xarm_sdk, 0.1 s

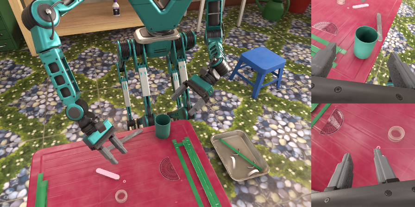R 542 -288 577, 51 48 -71, 67 -74 -2, 39. L 405 -7 622, 32 -82 -48, -94 -35 -2, 94. Camera 1008 -285 1275, -68 19 -70, 26 96 0
right.set_servo_cartesian([541.9, -288.3, 577.2, -178.8, -44.5, 41.4])
right.set_gripper_position(357)
left.set_servo_cartesian([405.4, -7.3, 622.0, -177.9, -61.2, -71.3])
left.set_gripper_position(850)

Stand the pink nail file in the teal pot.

right.set_servo_cartesian([535.9, -331.0, 569.2, -179.4, -45.4, 48.6])
left.set_servo_cartesian([409.8, -28.6, 591.3, -179.8, -60.4, -69.6])
